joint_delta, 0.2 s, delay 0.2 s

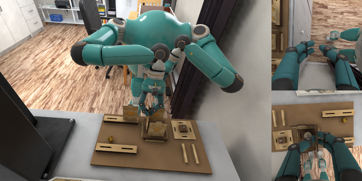R joints 112 45 -65 108 -108 100 -4, 530 -42 150, 37 -7 -93, -4 -100 6, 0, tips 0 -8 144, 12 7 146, -12 7 146. L joints 88 41 -42 144 82 -98 112, 296 4 130, 3 -37 -93, -100 0 -3, 12, tips 0 15 146, 12 -14 147, -12 -14 147. Torso joints 374. Camera 895 -103 600, -74 0 -68, -4 100 4

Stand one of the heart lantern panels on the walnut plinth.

R496499497503496498503501t500519490i500485493m500484493 L500500500500500500500501t500500500i500499500m500501500
